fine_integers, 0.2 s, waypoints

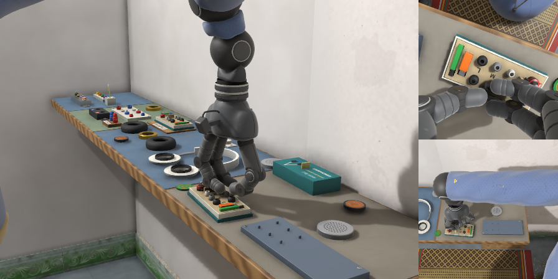R 565 178 23, 0 1 -100, -64 77 1, 0, tips 0 -13 159, 15 12 161, -15 7 159. Camera 473 -696 361, 6 96 -26, 100 -6 0
56477,17808,2323,10679,-29532,-142,6,0,-1299,15884,1517,1186,16074,-1517,728,15901

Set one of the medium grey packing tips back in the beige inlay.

56418,17820,2265,10677,-29533,-142,0,0,-1400,15834,1517,1237,16075,-1517,729,15955
